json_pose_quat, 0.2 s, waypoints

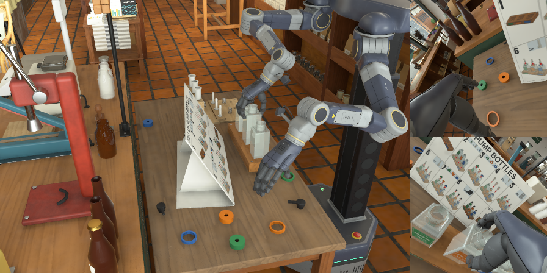R 468 114 150, 1 0 -100, 100 0 1, 53, tips 16 11 124, 24 79 125, 6 80 125, -10 43 56, -22 42 51. L 535 522 146, 0 0 -100, -94 -34 0, 96, tips 15 12 123, 21 -106 124, 4 -106 125, -13 -107 122, -28 -104 102. Base. Camera 905 1378 861, -17 -84 -52, -98 21 -2
{"right": {"position": [0.468, 0.114, 0.150], "rotation": [0.003, 0.707, 0.707, 0.002], "gripper": 0.053, "thumb": [0.016, 0.011, 0.124], "index": [0.024, 0.079, 0.125], "middle": [0.006, 0.080, 0.125], "ring": [-0.010, 0.043, 0.056], "little": [-0.022, 0.042, 0.051]}, "left": {"position": [0.535, 0.522, 0.146], "rotation": [0.000, -0.818, 0.575, 0.002], "gripper": 0.096, "thumb": [0.015, 0.012, 0.123], "index": [0.021, -0.106, 0.124], "middle": [0.004, -0.106, 0.125], "ring": [-0.013, -0.107, 0.122], "little": [-0.028, -0.104, 0.102]}, "base": [0.000, 0.000, 0.000]}

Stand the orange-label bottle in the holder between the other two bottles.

{"right": {"position": [0.469, 0.115, 0.145], "gripper": 0.038, "thumb": [0.016, 0.025, 0.123], "index": [0.023, 0.073, 0.125], "middle": [0.006, 0.073, 0.124], "ring": [-0.010, 0.044, 0.055], "little": [-0.021, 0.042, 0.051]}}
